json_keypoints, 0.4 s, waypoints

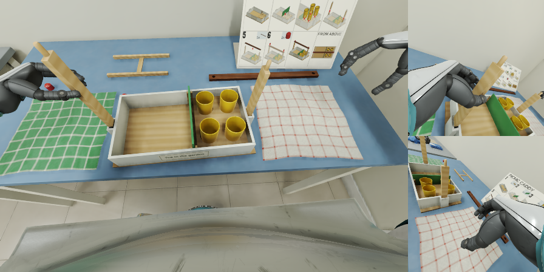R 430 -426 203, -19 29 -94, 82 57 0, 70, tips 15 4 124, 21 89 125, 4 90 125. L 436 260 229, 3 -95 -31, -100 -3 -1, 25, tips 15 -25 124, 22 -64 126, 4 -65 126. Base. Camera 145 -5 492, 47 -4 -88, -8 -100 0
{"right": {"points": [453.2, -460.8, 315.2, 392.7, -452.0, 202.6, 467.0, -401.0, 202.7], "thumb": [15.3, 4.4, 124.5], "index": [20.8, 89.4, 125.4], "middle": [4.4, 89.6, 125.3]}, "left": {"points": [432.0, 373.7, 266.8, 413.2, 259.2, 228.9, 458.1, 260.5, 229.4], "thumb": [15.1, -24.6, 124.5], "index": [21.7, -64.3, 125.7], "middle": [3.9, -64.8, 125.6]}, "base": [0.0, 0.0, 0.000]}

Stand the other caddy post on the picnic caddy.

{"right": {"points": [453.1, -460.8, 315.3, 392.6, -452.0, 202.6, 467.0, -401.0, 202.7], "thumb": [15.5, 4.4, 124.4], "index": [20.8, 89.6, 125.4], "middle": [4.5, 88.9, 125.3]}, "left": {"points": [431.6, 372.6, 262.3, 420.1, 258.3, 224.6, 450.4, 259.1, 224.9], "thumb": [17.0, -41.0, 120.6], "index": [20.7, -52.3, 121.7], "middle": [4.1, -59.1, 123.5]}, "base": [0.2, 0.3, 0.000]}
